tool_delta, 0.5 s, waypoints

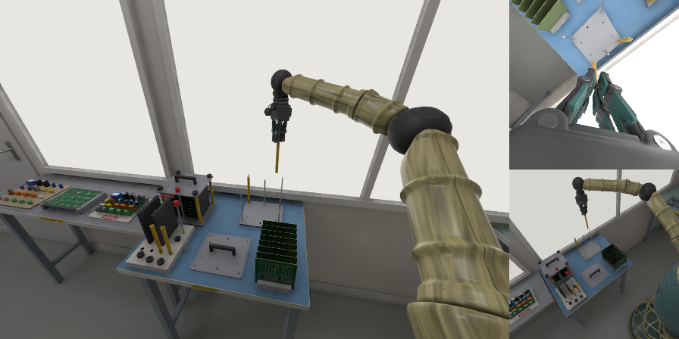R 108 284 819, 0 100 -1, -40 1 91, 7. Base. Camera 1554, 0 48 88, 100 0 0

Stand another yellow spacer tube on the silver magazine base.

R461502528500500507493 B500500500
